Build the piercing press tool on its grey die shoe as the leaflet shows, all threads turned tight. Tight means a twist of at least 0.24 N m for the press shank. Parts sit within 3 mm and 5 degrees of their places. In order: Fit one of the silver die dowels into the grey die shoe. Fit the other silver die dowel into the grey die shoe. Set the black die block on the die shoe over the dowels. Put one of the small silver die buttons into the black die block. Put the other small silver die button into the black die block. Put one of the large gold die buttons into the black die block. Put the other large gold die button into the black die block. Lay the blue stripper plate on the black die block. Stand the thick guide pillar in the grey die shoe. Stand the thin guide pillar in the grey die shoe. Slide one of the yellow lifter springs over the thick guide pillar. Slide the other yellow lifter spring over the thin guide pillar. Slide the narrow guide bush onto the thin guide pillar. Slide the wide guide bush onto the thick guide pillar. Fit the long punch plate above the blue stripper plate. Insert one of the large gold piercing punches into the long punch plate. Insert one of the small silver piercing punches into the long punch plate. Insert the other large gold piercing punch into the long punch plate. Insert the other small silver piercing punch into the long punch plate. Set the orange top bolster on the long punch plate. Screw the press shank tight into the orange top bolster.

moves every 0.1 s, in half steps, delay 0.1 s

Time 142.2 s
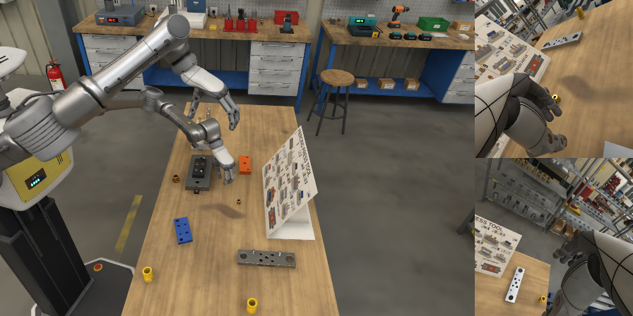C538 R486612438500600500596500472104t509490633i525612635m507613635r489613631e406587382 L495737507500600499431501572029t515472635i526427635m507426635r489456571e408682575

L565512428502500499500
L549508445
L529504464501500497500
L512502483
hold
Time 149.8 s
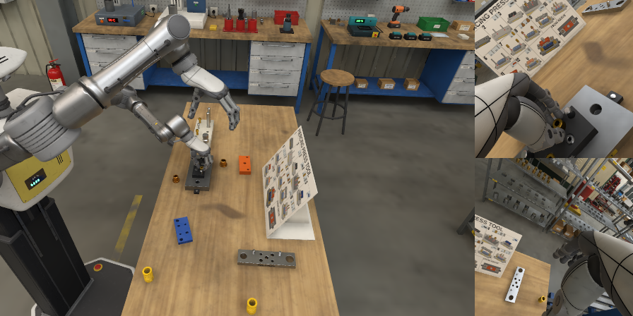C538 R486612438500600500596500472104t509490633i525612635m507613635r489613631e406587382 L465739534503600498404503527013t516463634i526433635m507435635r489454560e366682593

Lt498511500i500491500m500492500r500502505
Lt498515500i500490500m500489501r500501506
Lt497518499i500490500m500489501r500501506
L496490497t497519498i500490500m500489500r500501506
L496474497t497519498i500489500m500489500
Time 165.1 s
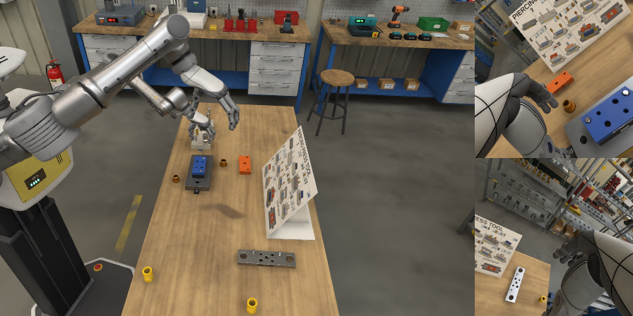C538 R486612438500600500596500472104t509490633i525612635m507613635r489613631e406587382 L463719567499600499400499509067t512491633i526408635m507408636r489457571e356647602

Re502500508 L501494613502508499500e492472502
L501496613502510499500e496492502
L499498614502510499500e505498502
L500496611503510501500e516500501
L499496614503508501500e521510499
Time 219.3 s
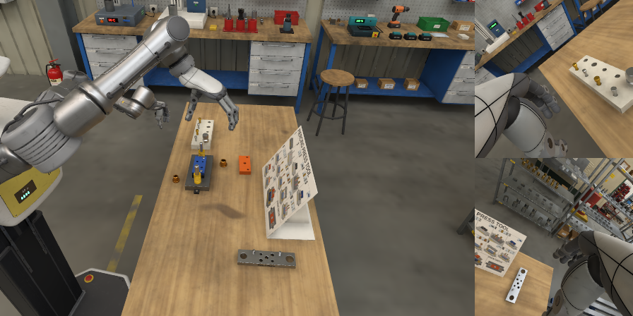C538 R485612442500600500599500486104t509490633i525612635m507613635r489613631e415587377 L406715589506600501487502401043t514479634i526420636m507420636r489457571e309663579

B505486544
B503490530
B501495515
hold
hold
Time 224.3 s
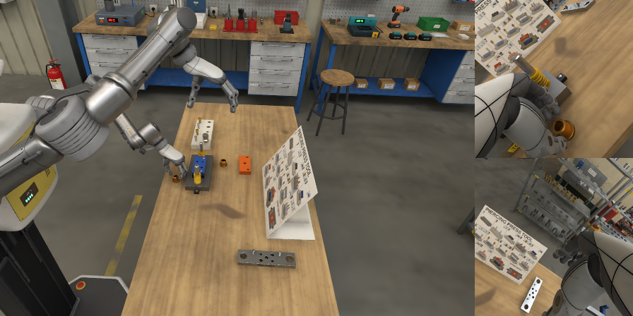C538 R484612456500600500600500498104t509490633i525612635m507613635r489613631e421587382 L435747526500600500404500528034t514475634i526424635m507424635r489457571e341669580

hold
hold
hold
Lt501496500i500502500m500503500
Lt501494500i500504500m500505500
hold
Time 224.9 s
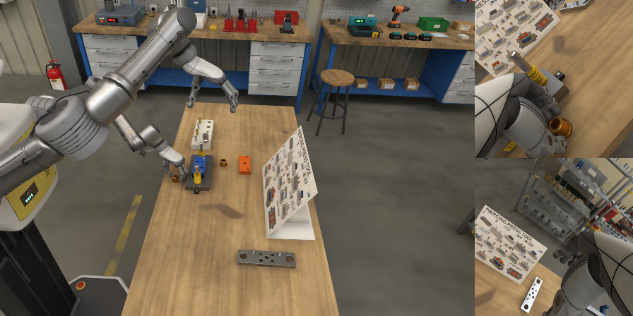C538 R484612456500600500600500498104t509490633i525612635m507613635r489613631e421587382 L435748526500600500404500528029t515472634i526426635m507427635r489457571e341670580

Lt501495500i500504500m500505500
Lt501496500i500504500m500505500
Li500504500m500505500
Lt500499500i500504500m500505500
Li500499500m500501500
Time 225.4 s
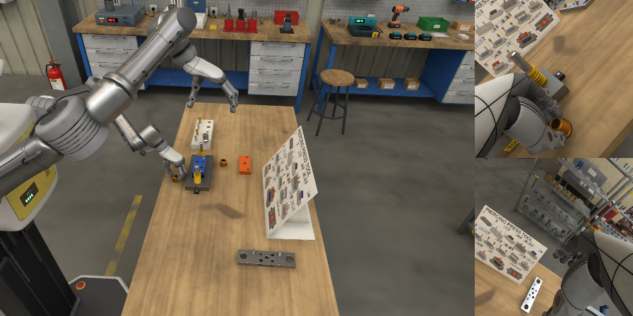C538 R484612456500600500600500498104t509490633i525612635m507613635r489613631e421587382 L435748526500600500404500528019t515468635i526432635m507434636r489457571e341670580

Lt501494499i500501500m500502499
Lt501488497i499503499m500504498r500500497
Lt501484495i499506498m499506497
Lt501486496i499506498m499507497r500500497
L499488498t501486496i499508498m499508497r500500497
L499472498t501487496r500500497
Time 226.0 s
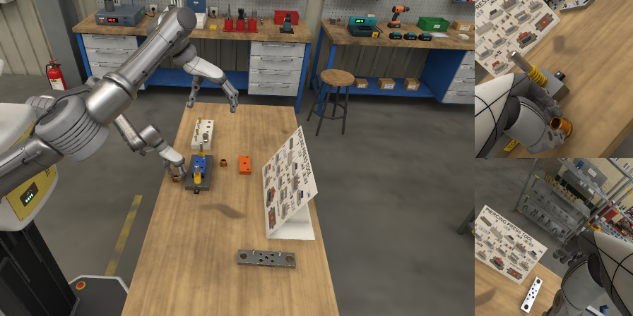C538 R484612456500600500600500498104t509490633i525612635m507613635r489613631e421587382 L435747526500600500404500528016t516465634i526431635m506434635r490457567e341669580

L500446500t501487496r500500497
L503418505t501487496r500499497e517414516
L512402516t501487496m501506498r500499497
L525400533t500487496r500499497
L537412549t500487496r500499498
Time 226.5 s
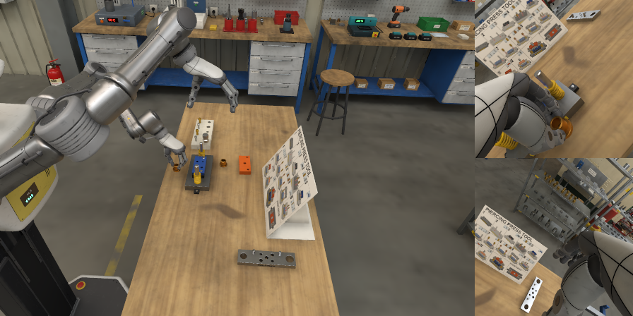C538 R484612456500600500600500498104t509490633i525612635m507613635r489613631e421587382 L438727530500600500404500528016t516465634i526432635m507434635r489456562e344647583

L548428563t500487496
L557444572t500487496r499498499
L561456580t500487496
L562466581t500487496
L561476580t500487496
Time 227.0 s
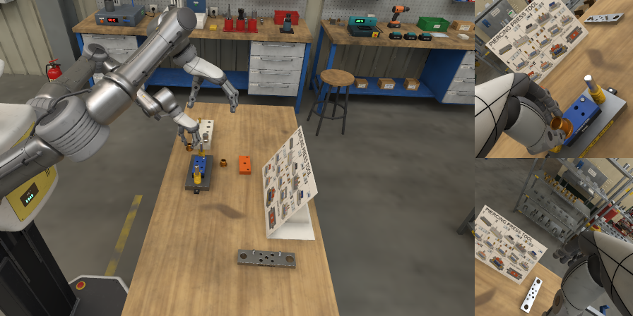C538 R484612456500600500600500498104t509490633i525612635m507613635r489613631e421587382 L454714550500600500404500528016t516465634i526432635m507434635r489454560e350632582

L549488565t500487496
L531502541t500487496
L513508518t500487496
L503504505t500487496
Lt500487496
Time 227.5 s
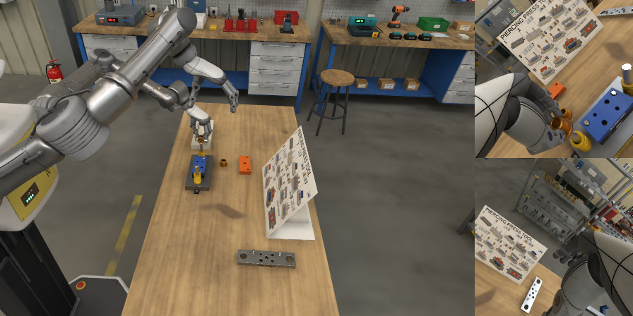C538 R484612456500600500600500498104t509490633i525612635m507613635r489613631e421587381 L462714560500600499404500528016t516465634i526432635m507434635r489454560e355637582

Lt500487496
Lt500487496
Lt500487496
Lt500487496
Lt500487496
Lt500487496
Lt500487496
Lt500487496
L496498497t500487496
Lt500487496
L496502500498500496500t500487496
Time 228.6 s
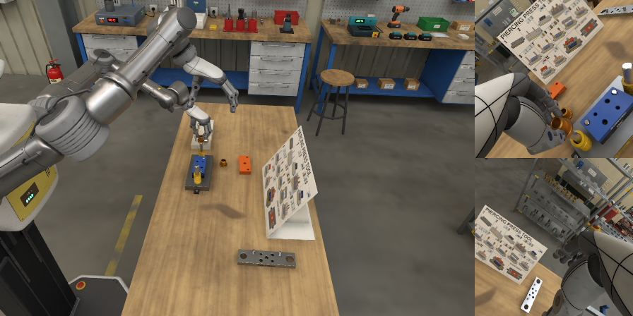C538 R484612456500600500600500498104t509490633i525612635m507613635r489613631e421587382 L462714560500600500404500528016t516465634i526432635m507434635r489454560e354637582

L496508500498500492500t500487496
L496516500t500487496
L495526498t500487496
L496542497t500487496
L498552496t500487496
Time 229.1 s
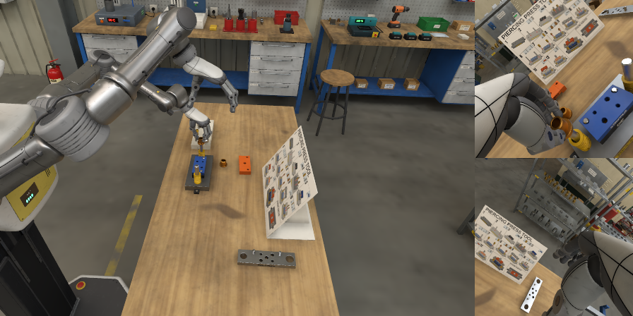C538 R484612456500600500600500498104t509490633i525612635m507613635r489613631e421587382 L462719561503600499404504528016t516465634i526432635m507434635r489454560e354641582

L498548496t500487496
L497532499t500487496
L496514497t500487496
Lt500487496
Lt500487496
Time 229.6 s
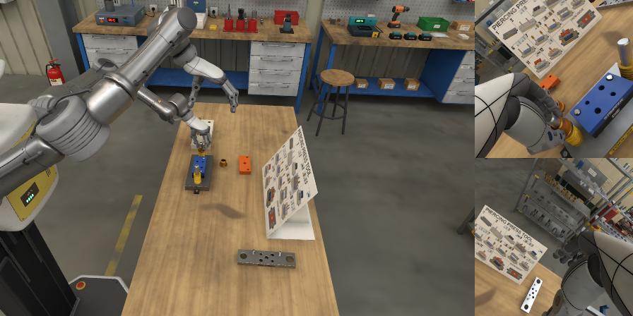C538 R484612456500600500600500498104t509490633i525612635m507613635r489613631e421587381 L462729560503600499404504528016t516465634i526432635m507434635r489454560e355648582

Lt500487496
L497498499t500490497i499506498m499505498
Lt500497499i500502499m500502499
Lt500501500i500499500m500499500
hold
Li500499500m500499500
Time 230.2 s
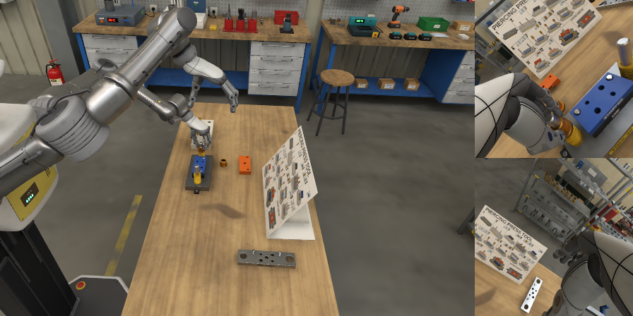C538 R484612456500600500600500498104t509490633i525612635m507613635r489613631e421587382 L462729561503600499404504528018t516467634i526431635m507433636r489454560e354648582

Lt500501500i500499500m500499500
Lt500503500i500497500m500497500
Lt499507500i500494500m500491500r500501503
Lt498509500i499491500m500489500r500501506
Li499494500
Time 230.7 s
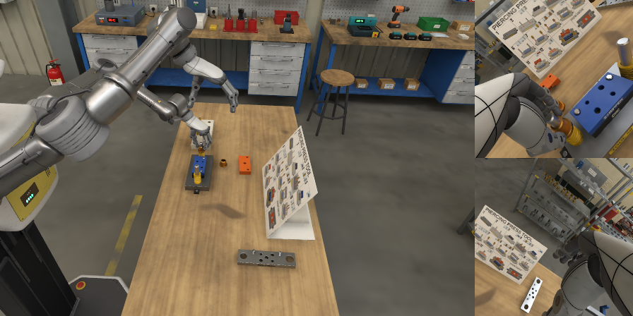C538 R484612456500600500600500498104t509490633i525612635m507613635r489613631e421587382 L462729561503600499404504528029t515471634i526426635m507427636r489454562e354648582

L498494496m500497500r501501506
L498480496r501501505
L501462497r500502504
L512436497500504500500r500501502
L530420494500508500500
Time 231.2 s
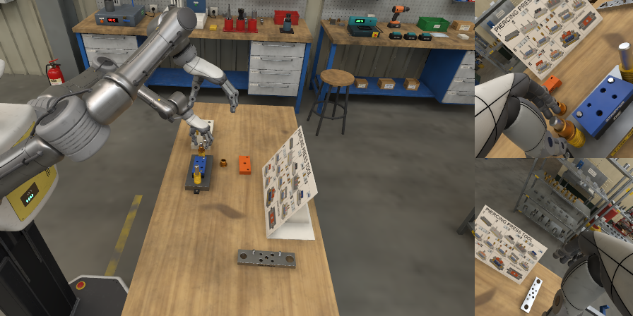C538 R484612456500600500600500498104t509490633i525612635m507613635r489613631e421587382 L462725561504600499404504528039t514477634i525421635m507421636r489456570e354645582

L562446490501516502500
L587494487502524504500
L593536486502526504500
L582564487502524504500
L557582490502516504500
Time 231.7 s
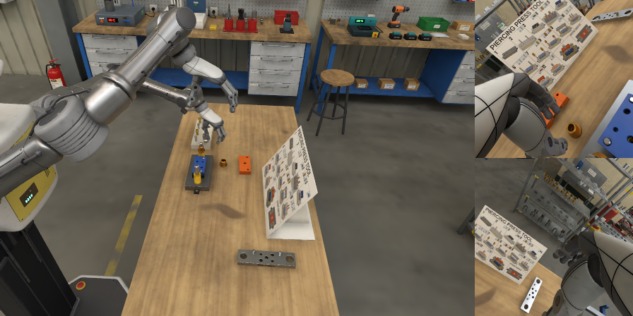C538 R484612456500600500600500498104t509490633i525612635m507613635r489613631e421587382 L480719559501600499410502543039t514477634i525421635m507421636r489457571e370654578

L534586492503510501500
L513570496
L501548497
L496526500
L496508500502500499500
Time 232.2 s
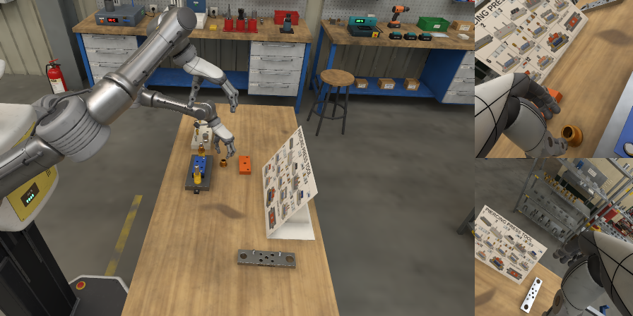C538 R484612456500600500600500497104t509490633i525612635m507613635r489613631e421587381 L489739557499600499414500551039t514477634i525421635m507421636r489457571e383669569

hold
hold
hold
hold
L497496499
hold
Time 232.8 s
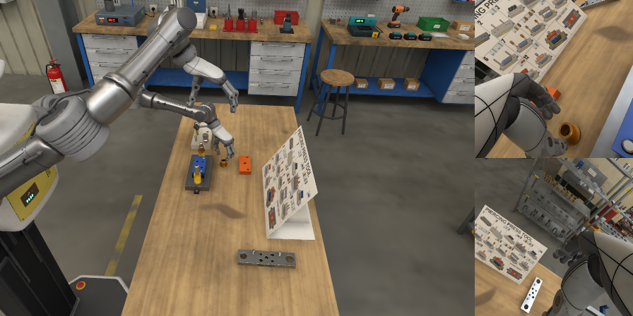C538 R484612456500600500600500497104t509490633i525612635m507613635r489613631e421587381 L489739557499600500414500551039t514477634i525421635m507421636r489457571e383670569

hold
L498496496
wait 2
L496506497
L498516496
L498526496
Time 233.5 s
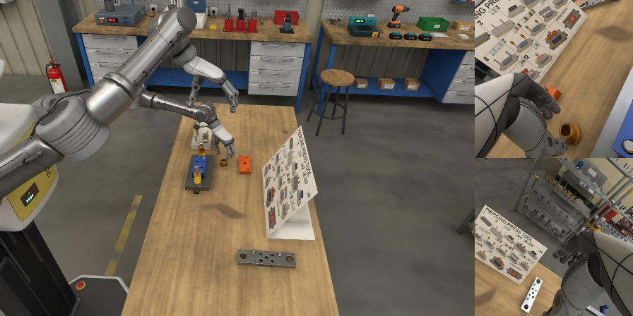C538 R484612456500600500600500498104t509490633i525612635m507613635r489613631e421587382 L489740557499600500414500551039t514477634i525421635m507421636r489457571e383671569

L498532496
L496530497
L496520497
L497508499
hold
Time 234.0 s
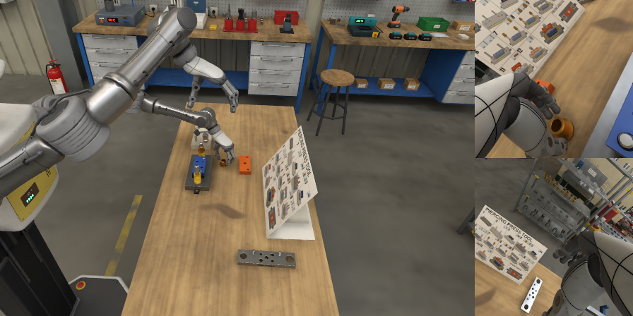C538 R484612456500600500600500498104t509490633i525612635m507613635r489613631e421587382 L489748557499600500414500551039t514477634i525421635m507421636r489457571e384674567

hold
hold
L496498497t501497500i500504500m500504500
Lt501495500i500505500m500506500
Li500505500m500506500
Lt501496500i500505500m500506500
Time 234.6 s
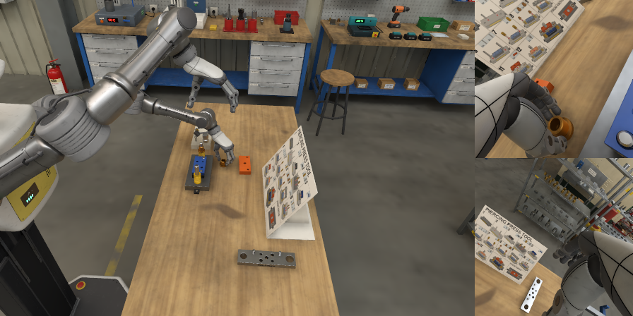C538 R484612456500600500600500498104t509490633i525612635m507613635r489613631e421587382 L489748557499600500414500551030t515473634i525426635m507427636r489457571e384675567

Lt501496500i500505500m500506500
Li500505500m500506500
Lt500499500i500505500m500501499
Li500501500m500502499
Lt501493498i500502499m500504498r500500499
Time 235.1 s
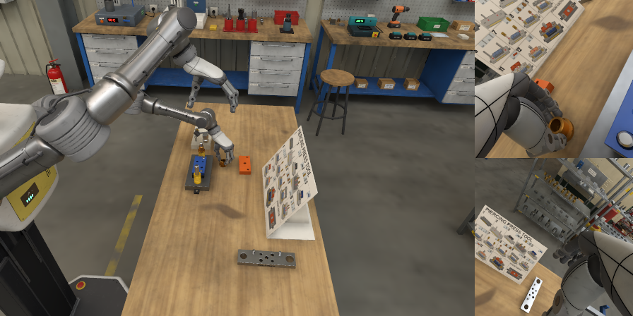C538 R484612456500600500600500498104t509490633i525612635m507613635r489613631e421587382 L489748557499600500414500551024t515471634i526431636m507431636r489457571e384675567

Lt501487497i499504498m500507498r500500497
L496488497t501489497m500506498
L498472496t501490498r500500497
L493446490t501490498i500505499m499506498r500500497e494470512
L483418479t501490498r500500497e486452522
L471406463t501489497m499507498r500500497
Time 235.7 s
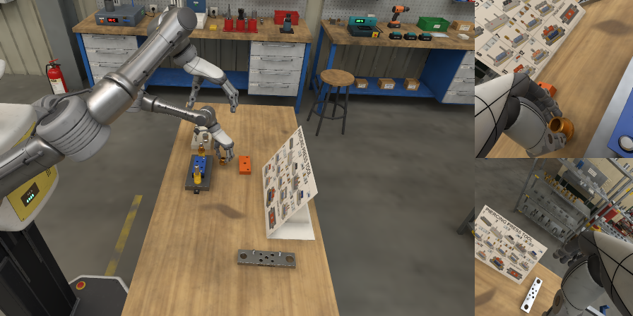C538 R484612456500600500600500498104t509490633i525612635m507613635r489613631e421587381 L488741556500600500414500551022t515470634i526431635m507432636r489456566e381668571

L460412444t501487496i499506498m500507497r500499497
L451424430t501486496m500508497r500499497
L445436422t501486496
L442446417t501486496r500499498
L440452413t501486496
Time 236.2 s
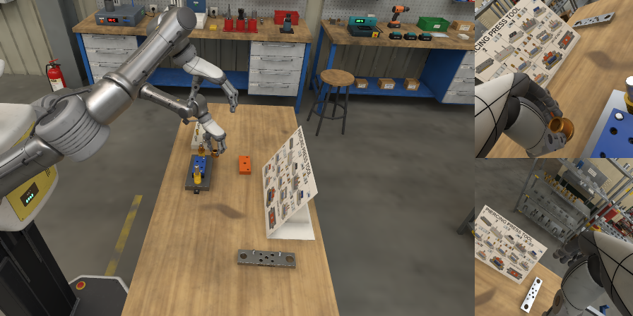C538 R484612456500600500600500498104t509490633i525612635m507613635r489613631e421587381 L477721540500600501414500551021t515469634i526432635m507432636r489455562e371656577

L439458412t501486496r500499499
L438466412t501486496i499506498r500499499
L446478426t501486496
L465496450t501486496
L482504473t501486497
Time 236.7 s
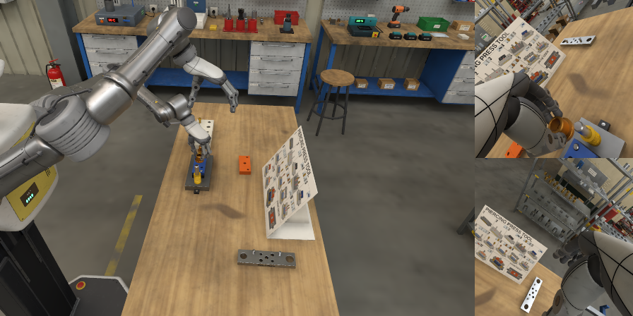C538 R484612456500600500600500498104t509490633i525612635m507613635r489613631e421587382 L463713520500600501414500551021t515469634i526432635m507432636r489454560e366653579

Lt501486497
Lt501486497
Lt501486496
Lt501486496
L496500495t501486496
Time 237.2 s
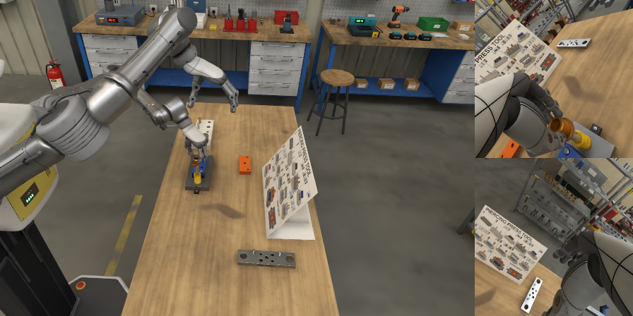C538 R484612456500600500600500498104t509490633i525612635m507613635r489613631e421587382 L461714518499600500414500551021t515469634i526432635m507432636r489454560e366653579

L497510493504500498500t501486496
L497518495505500497500t501486496
L496524497t501486496
L497534499t501486496
L496548497t501486496
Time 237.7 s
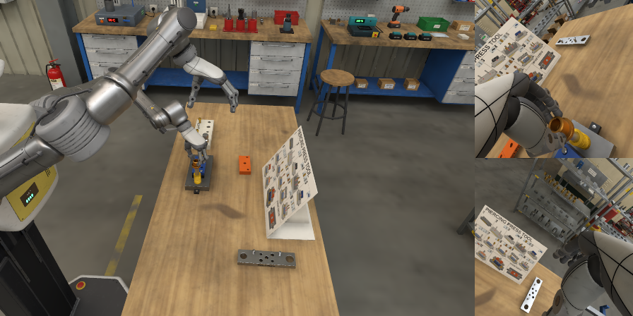C538 R484612456500600500600500498104t509490633i525612635m507613635r489613631e421587382 L461718517501600502414499551021t515469634i526432635m507432636r489454560e367658578

L498550496t501486496
L499536498t501486496
L496520497t501486496
Lt501486496
Lt501486496
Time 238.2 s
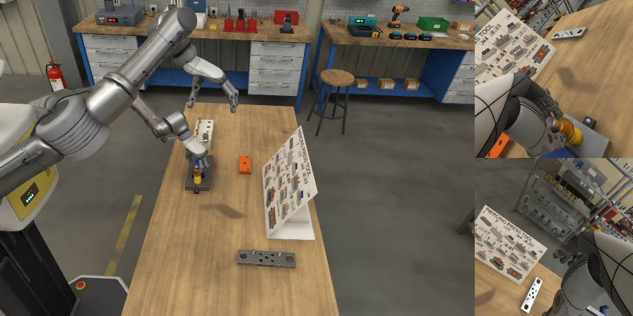C538 R484612456500600500600500498104t509490633i525612635m507613635r489613631e421587382 L461729517500600502414499551021t515469634i526432635m507432636r489454560e366664577

Lt501486496
Lt501486496
Lt500493498i499503499m500504498
Lt500500501i500501500m500501500
Lt500501500i500499500m500499500
hold
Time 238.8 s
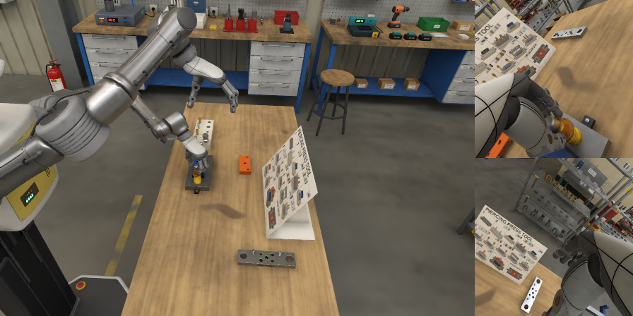C538 R484612456500600500600500498104t509490633i525612635m507613635r489613631e421587382 L461728517501600502414499551024t515471635i526431635m507431636r489454560e366664577

Lt500500499i500498500m500499500
Lm500499500
Lt499504500i500495500m500495500r500500501
Lt499507500i500493500m500490499r500502505
Lt499506500m500492499r500501506
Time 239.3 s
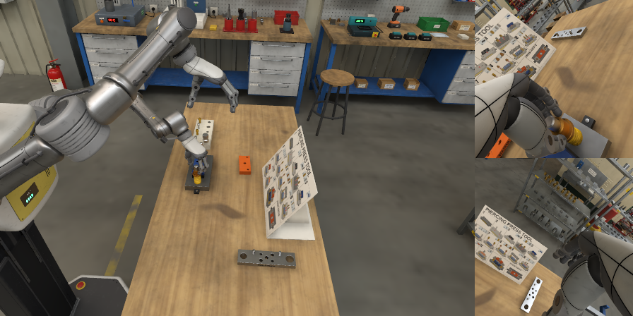C538 R484612456500600500600500498104t509490633i525612635m507613635r489613631e421587382 L461728517501600502414499551030t515474634i526427635m507427636r489454561e366664577

Lt500502500i500496500r500501506
L499492498r500501506
L499480498
L496458497m500501500r500501503
L496434497
